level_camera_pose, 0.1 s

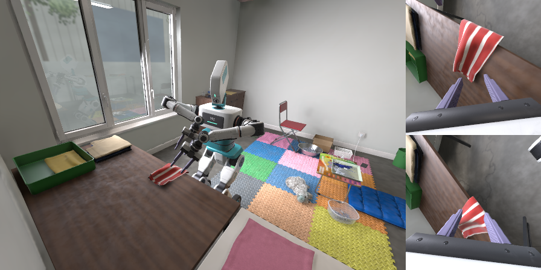R -140 614 1069, -50 82 -29, 86 51 -2, 66. L -135 613 857, -60 80 -6, 80 59 -4, 64. Base. Camera 1478, 1 41 91, 100 -3 0
R465654517450582471586551498066 L466653464440580494580559496064 B500500500

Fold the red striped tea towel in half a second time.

R462654520452581465584553507067 L469654467440579491579561506064
